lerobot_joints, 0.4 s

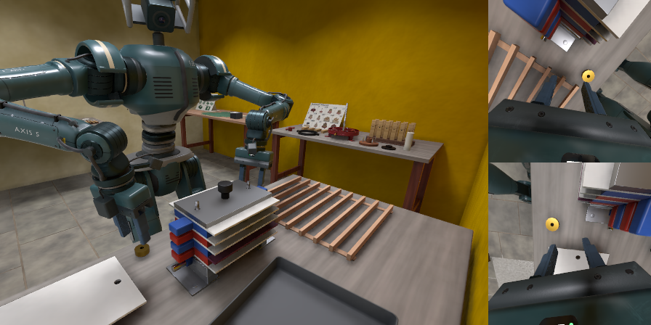R joints 64 74 -82 112 85 -73 -67, 376 -324 99, -3 16 -99, 97 24 0, 48. L joints 69 27 -87 103 72 -78 2, 412 34 96, 1 -16 -99, -96 -29 3, 48. Torso joints 467. Base. Camera 828 -519 406, -59 74 -31, 78 63 2
{"right_j1.pos": 63.8, "right_j2.pos": 74.4, "right_j3.pos": -82.2, "right_j4.pos": 111.8, "right_j5.pos": 85.4, "right_j6.pos": -72.5, "right_j7.pos": -67.5, "right_grip.pos": 44, "left_j1.pos": 68.8, "left_j2.pos": 27.2, "left_j3.pos": -87.0, "left_j4.pos": 102.9, "left_j5.pos": 71.7, "left_j6.pos": -78.4, "left_j7.pos": 2.3, "left_grip.pos": 44, "t1.pos": 466.9, "forward.pos": 0.0, "left.pos": 0.0, "turn_left.pos": 0.0}

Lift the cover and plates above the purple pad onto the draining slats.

{"right_j1.pos": 65.4, "right_j2.pos": 67.8, "right_j3.pos": -78.8, "right_j4.pos": 97.8, "right_j5.pos": 91.8, "right_j6.pos": -72.9, "right_j7.pos": -60.2, "right_grip.pos": 44, "left_j1.pos": 71.6, "left_j2.pos": 24.3, "left_j3.pos": -84.7, "left_j4.pos": 87.8, "left_j5.pos": 80.9, "left_j6.pos": -74.5, "left_j7.pos": -29.7, "left_grip.pos": 44, "t1.pos": 467.3, "forward.pos": 0.0, "left.pos": 0.0, "turn_left.pos": 0.0}
